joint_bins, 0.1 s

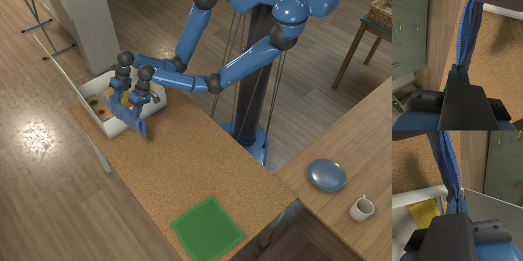R joints 13 22 107 6 -102 -100, 614 -315 276, 47 0 -88, 88 0 47, 7. L joints -42 43 71 -18 -92 -52, 614 -171 277, 47 0 -88, -88 0 -47, 7. Torso joints 738. Base. Camera 1073 694 1408, -42 -42 -81, -69 72 -2

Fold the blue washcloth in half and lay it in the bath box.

128 128 128 128 128 128 13 128 128 129 128 128 128 12 128 126 109 124
